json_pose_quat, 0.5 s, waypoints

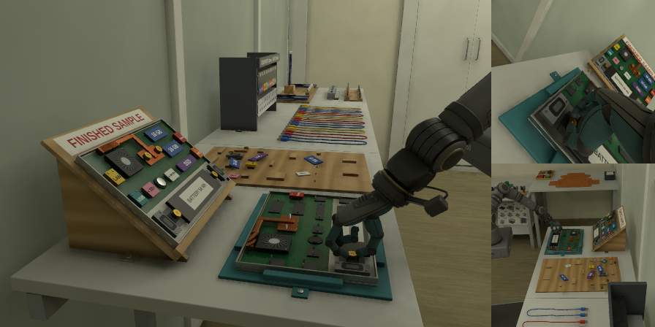R 491 293 782, 0 -1 -100, 100 -10 0, 4, tips 11 28 90, 16 50 91, 5 38 53. Base. Camera 622 885 1124, 6 -95 -30, -100 -6 -1
{"arm": {"position": [0.491, 0.293, 0.782], "rotation": [0.002, 0.741, 0.672, -0.001], "gripper": 0.004, "thumb": [0.011, 0.028, 0.090], "index": [0.016, 0.050, 0.091], "middle": [0.005, 0.038, 0.053]}, "base": [0.000, 0.000, 0.000]}

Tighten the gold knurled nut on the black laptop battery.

{"arm": {"rotation": [0.002, 0.741, 0.671, -0.001], "gripper": 0.000, "thumb": [0.018, 0.041, 0.082], "index": [0.018, 0.038, 0.083], "middle": [0.005, 0.037, 0.053]}}
